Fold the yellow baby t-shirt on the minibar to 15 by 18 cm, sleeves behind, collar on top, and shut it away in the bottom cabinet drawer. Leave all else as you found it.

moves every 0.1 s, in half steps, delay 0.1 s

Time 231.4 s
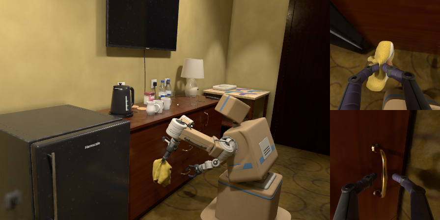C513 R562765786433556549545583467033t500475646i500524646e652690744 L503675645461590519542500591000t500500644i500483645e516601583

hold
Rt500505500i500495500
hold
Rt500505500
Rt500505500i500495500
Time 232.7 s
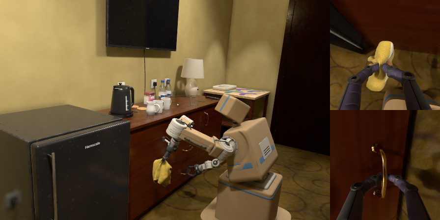C513 R562765786433556549545583467002t500491646i500510647e652690744 L503675645461590519542500591000t500500644i500483645e516601583

Rt500499500i500495500
Rt500508496i500491495
Rt500520491i500478487
Rt500528484i500467476
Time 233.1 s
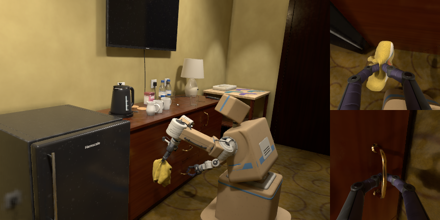C513 R562765786433556549545583467000t500492646i500504645e652690744 L503675645461590519542500591000t500500644i500483645e516601583

Rt500528482i500465473
R505498497t500526483i500466474
R508498493
R512498492
R514498488
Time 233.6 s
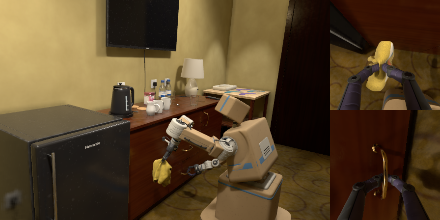C513 R561765787433556549545583467000t500495645i500503644e652690744 L503675645461590519542500591000t500500644i500483645e516601583

R520498485
R525498481t500528481
R530498478
R531498476
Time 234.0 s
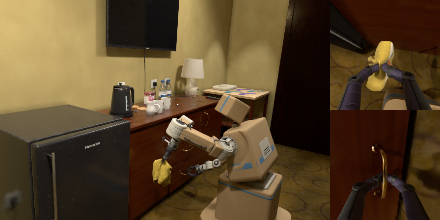C513 R564765785433556549545583467000t500494646i500503645e655690744 L503675645461590519542500591000t500500644i500483645e516601583

R533498475
R536498475
R537498473
R539498470
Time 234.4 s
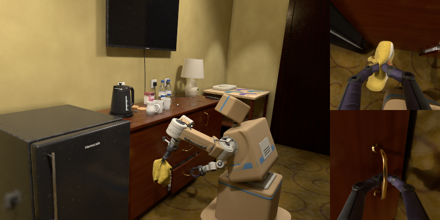C513 R570765781433556549545583467000t500494646i500503645e662690744 L503675645461590519542500591000t500500644i500483645e516601583

R541496468
R542498470
R542498470
R541498468
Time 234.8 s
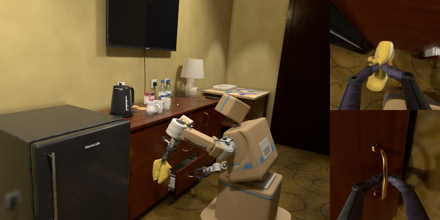C513 R578765775433556549546583467000t500494646i500503645e669690744 L503675645461590519542500591000t500500644i500483645e516601583

R541498468
R541498468
R541498468
R541498468
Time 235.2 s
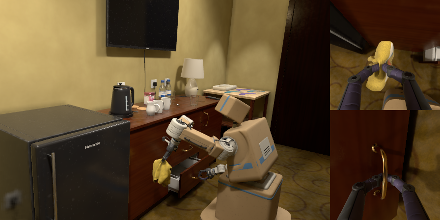C513 R586765769433556549545583467000t500494646i500503645e676690743 L503675645461590519542500591000t500500644i500483645e516601583

R541498468
R542498467
R542498467
R541498468
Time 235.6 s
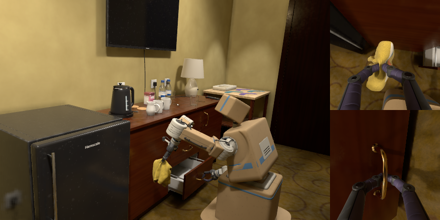C513 R594765763433556549545583467000t500494646i500503645e682690742 L503675645461590519542500591000t500500644i500483645e516601583

R539498467
R540498466
R542498467
R541498468
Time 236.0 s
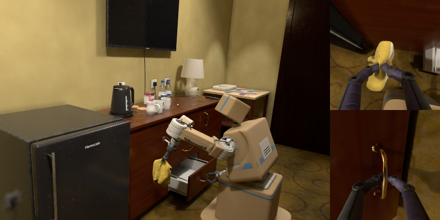C513 R602765758433556549546583467000t500494646i500503645e687689740 L503675645461590519542500591000t500500644i500483645e516601583

R536498470
R532498472
R529498477
R522498482
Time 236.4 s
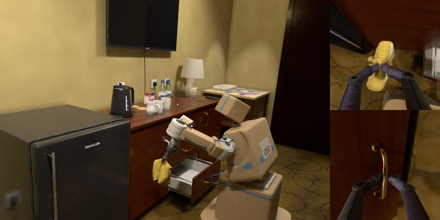C513 R610765752433556549546583467000t500494646i500503645e691689737 L503675645461590519542500591000t500500644i500483645e516601583

R516498487
R507498491
hold
hold
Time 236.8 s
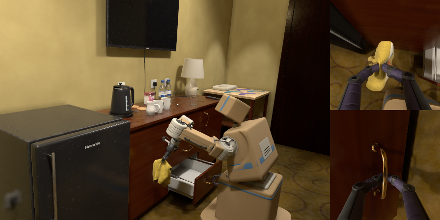C513 R613765750433556549545583467000t500494646i500503645e693689736 L503675645461590519542500591000t500500644i500483645e516601583

hold
R506498492
R510496490
R512498489
R512498489
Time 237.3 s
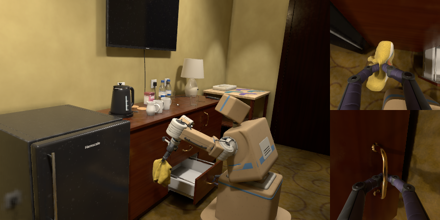C513 R614765749433556549546583467000t500494646i500503645e694688736 L503675645461590519542500591000t500500644i500483645e516601583

R512498489
R512498489
R512496489
R512496489
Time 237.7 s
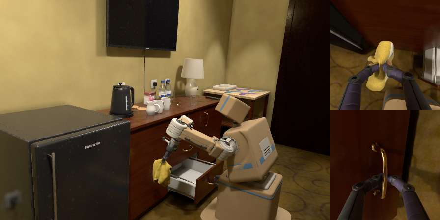C513 R616765748433556549545583467000t500494646i500503645e695688735 L503675645461590519542500591000t500500644i500483645e516601583

R512498489
R512498489
R512498489
R513498487
